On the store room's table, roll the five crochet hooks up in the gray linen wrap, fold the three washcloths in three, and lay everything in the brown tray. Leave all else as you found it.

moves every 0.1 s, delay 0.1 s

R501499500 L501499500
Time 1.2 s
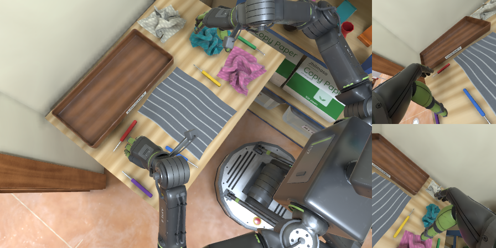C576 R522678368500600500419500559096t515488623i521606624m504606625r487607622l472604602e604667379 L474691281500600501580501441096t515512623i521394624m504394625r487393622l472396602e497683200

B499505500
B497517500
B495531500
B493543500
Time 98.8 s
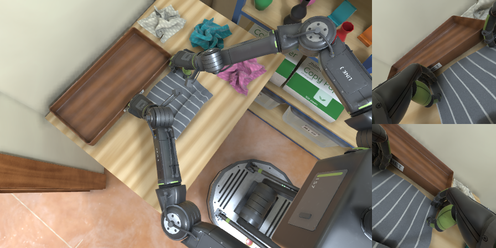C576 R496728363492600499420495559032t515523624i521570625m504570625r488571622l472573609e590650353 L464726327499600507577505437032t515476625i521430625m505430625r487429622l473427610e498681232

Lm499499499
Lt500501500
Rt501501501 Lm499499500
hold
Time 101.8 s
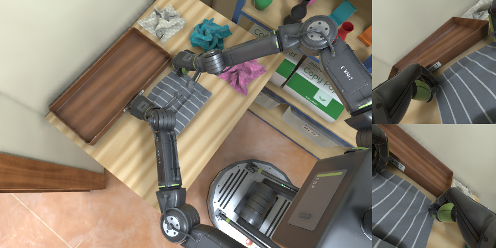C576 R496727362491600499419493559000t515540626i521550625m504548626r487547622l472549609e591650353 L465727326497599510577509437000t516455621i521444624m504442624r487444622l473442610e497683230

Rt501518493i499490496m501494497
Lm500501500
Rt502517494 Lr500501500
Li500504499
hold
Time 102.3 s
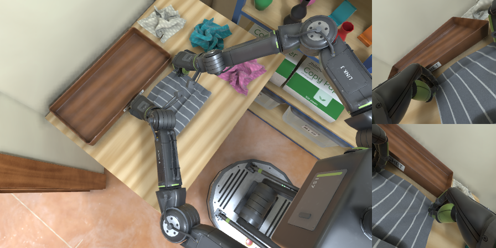C576 R496728362491600500419493559000t515542625i522548625m505548626r487547622l472549609e591650353 L465727327497599509577509437000t515455621i520444624m504443623r487445622l472443610e497683230

hold
Lt501497499l500501500
hold
hold
hold
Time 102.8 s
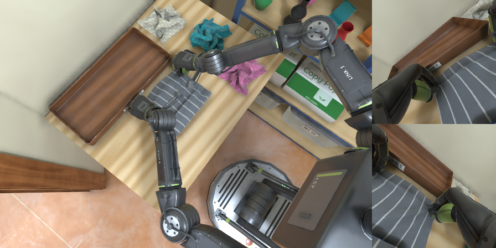C576 R496728362491600500419493559000t515542625i522549625m505548626r487547622l472549609e591650353 L465727327497599510577509437000t515455621i521444624m504443623r487445622l472443610e497683230

hold
hold
hold
hold
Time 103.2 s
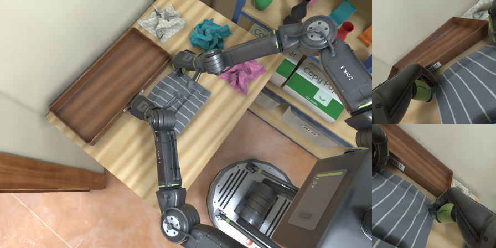C576 R496728362491600500419493559000t515542625i522549625m505548626r487547622l472549609e591650353 L465727327497599510577509437000t515455621i521444624m504443623r487445622l472444610e497683230

hold
hold
hold
hold
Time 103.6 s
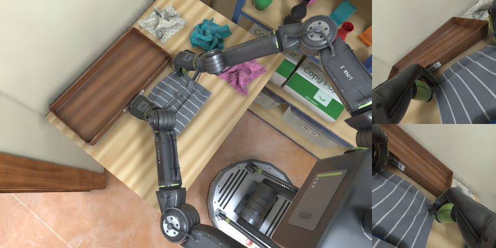C576 R496728362491600500419493559000t515542625i522549625m505548626r487547622l472549609e591650353 L465727327497599510577509437000t515455621i521444624m504443623r487445622l472444610e497683230

R501502499 L500498499
R501500499 L500497499
R501498499 L500494499
R502495499 L501492499t501497499r500501500
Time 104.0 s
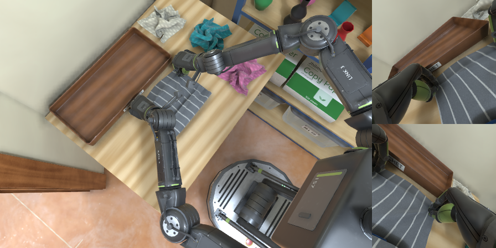C576 R496728362491600500419493559000t515542625i522549625m505548626r487547622l472549609e591650353 L465727326497600509577508437000t516454620i521445624m504443624r487445622l472444610e497683229

R502492498 L501491499m500501500
R502490498 L501492498i500504499
R502491498 L502491497
R503492498 L502491497t500506504i500501501m500502502r500505500l500506500
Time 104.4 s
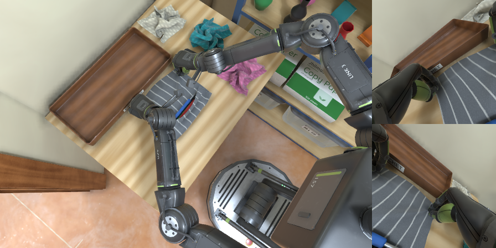C576 R496725362491600499419493559000t515542625i522549625m505548626r487547622l472549609e592649354 L465724326497600509577508437000t515454620i521445624m504444624r487446622l472444610e496682229

R503492497 L502492497i500502501r500503500l500503500
R502492497 L502494497t500504503m500503501
R502494498 L502494497t500498501i500504500m500504500
R502496498 L501495498t500497499i500501499m500501499
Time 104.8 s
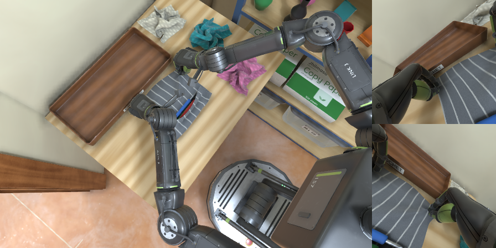C576 R497722362491600499419493559000t515542625i522549625m505548626r487547622l472549609e593647354 L466721326497600509577508437000t515460624i521446625m504446625r487449622l472447610e495682228

R502497499 L501497498t501491497i500505498m500503499
R501498499 Lt502486494i499508497m500504498
L501499499t501492498i500505499m500502500
Lt501498499i500503499
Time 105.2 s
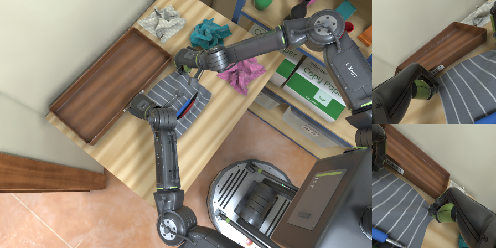C576 R498722362491600499420493559000t515542625i522549625m505548626r487547622l472549609e593646354 L466721325497600509577508437000t515456623i521447625m504449625r487449622l472447610e495681228

Lt501498500
Li499503499
hold
L500499498
Li500503499
hold
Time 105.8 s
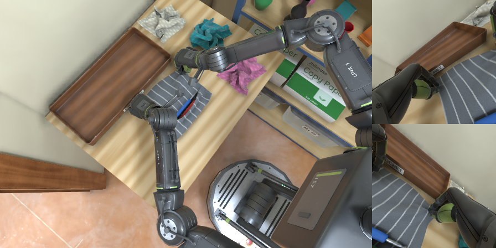C576 R498722362491600499419493559000t515542625i522549625m505548626r487547622l472549609e593646354 L466721325497600509577508437000t515457624i521447625m504449625r487449622l472447610e495681228

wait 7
L503496497499501499500
L505493495498502498500t500498499i500502499m500499500r500499500l500499500
L506490493498502498500t500503500i500499500m500496500r500496500l500496500
L508490492497503498500t500506500i500496500m500494500r500493500l500495500
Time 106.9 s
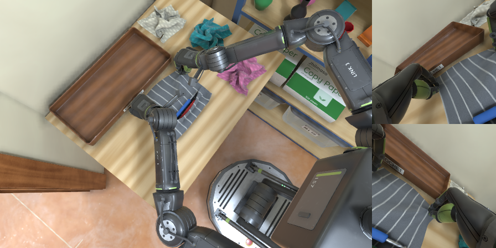C576 R498722362491600499419493559000t515542625i522549625m505548626r487547622l472549609e593646354 L467719324499600507576505435000t515458624i521447625m504448625r487448621l472446609e494681227

L511489490497504498500t500509500i500494500m500492500r500492500l500495499
L514489489497504497500t500506500m500495500l500494500
L518490488497505498500t500506500i500494500m500495500r500495500l500493500
L522491487498506500500t500505500i500495500m500495500r500495500l500493500
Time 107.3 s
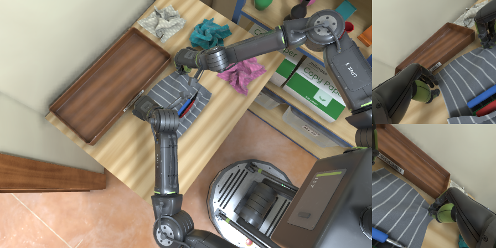C576 R498722362491600499419493559000t515542625i522549625m505548626r487547622l472549609e593646354 L472715320502600503572501431009t515465624i521441625m504441625r487441621l472440609e493680225

L526493488499505501500
L529494491499505501500t500504500i500497500m500496500r500496500l500497500
L530495494498504501500r500498500
L529496497499504501500i500498500r500498500l500498500e500498502
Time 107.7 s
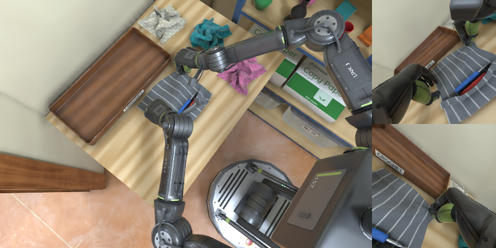C576 R498722362491600499419493559000t515542625i522549625m505548626r487547622l472549609e593646354 L483712316501600501566501425019t515470624i521437625m504436625r487435621l472434609e492681221

L529497500e502499506
L527497503499501500500t501502500i500498500m500499500r500499500
L526500508r500499500l500499500
L522501511500500500500
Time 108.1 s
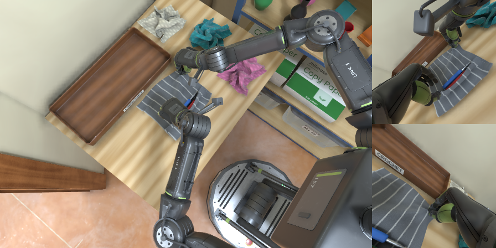C576 R498722362491600499419493559000t515542625i522549625m505548626r487547622l472549609e593646354 L495712317500600500564500423022t515472624i521435625m504435625r487434621l472432609e493681223

L518503512500499500500
L515503511500498500500
L513503510
L510502508500499500500
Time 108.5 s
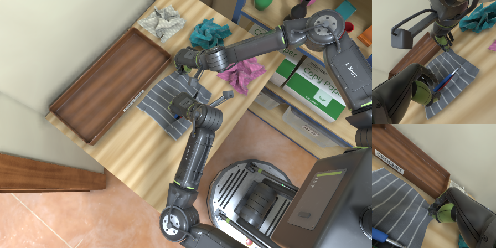C576 R498722362491600499419493559000t515542625i522549625m505548626r487547622l472549609e593646354 L503713322500600500566500425024t515473624i521434625m504434625r487433621l472431609e497682230

L505500504
L502499500501499500500
hold
hold
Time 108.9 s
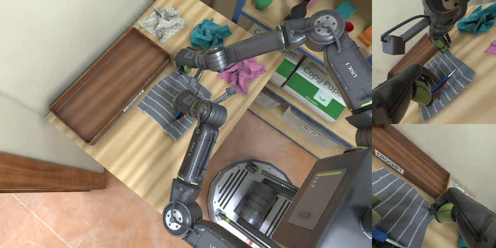C576 R498722362491600499419493559000t515542625i522549625m505548626r487547622l472549609e593646354 L505714324500600500567500425024t515473624i521434625m504434625r487433621l472431609e499683233

hold
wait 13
L501501499501498502500
L502503499503496503500
L503505498505495504500
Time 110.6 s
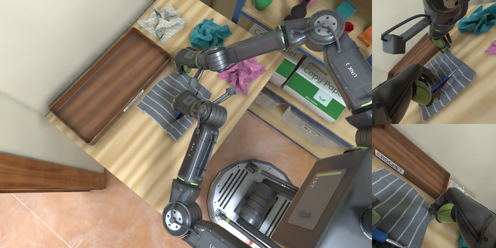C576 R498722362491600499419493559000t515542625i522549625m505548626r487547622l472549609e593646354 L505714324499600501567501426024t515473624i521434625m504434625r487433621l472431609e499683233

L503507497506494506500
L503508497506494506500
L502509498505495506500
L501508499504496505500
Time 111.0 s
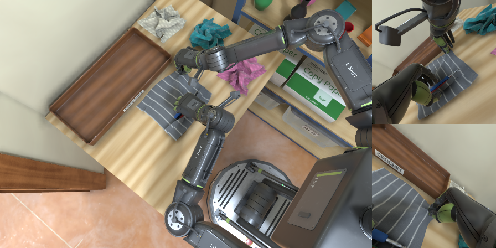C576 R498722362491600499419493559000t515542625i522549625m505548626r487547622l472549609e593646354 L506718324490599509573513433024t515473624i521434625m504434625r487433621l472431609e501688231

L501507499504496504500
L501506498503497503500
L501505498502499503500
hold
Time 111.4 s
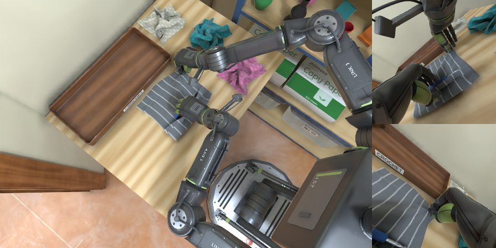C576 R498722362491600499419493559000t515542625i522549625m505548626r487547622l472549609e593646354 L506721324484598513575521438024t515473624i521434625m504434625r487433621l472431609e502690231

hold
hold
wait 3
L499499499
hold
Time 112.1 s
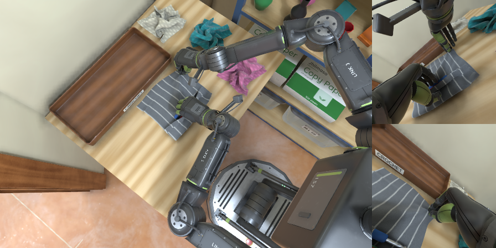C576 R498722362491600499419493559000t515542625i522549625m505548626r487547622l472549609e593646354 L506722324483598514575522438024t515473624i521434625m504434625r487433621l472431609e502690231

hold
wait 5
L502499497502499502500t500498500i500501500r500502500l500502500
L503499496504499504500t500494499i499503499m500501500r500505500l500505500e499501497
L504500496505500506500t500496500i500505500m500504500
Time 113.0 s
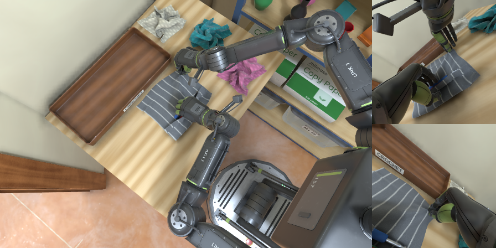C576 R498722362491600499419493559000t515542625i522549625m505548626r487547622l472549609e593646354 L505722324482597515575523438024t515473624i521434625m504434625r487434621l472432609e502691231

L503499497505501506500t500497500r500505500l500505500
L503500497t500498501m500504501r500505500l500504500
L502500498t500497500i500504500m500504500r500505500l500505500
L502500498t500497500i500505500m500505500r500505500l500505500
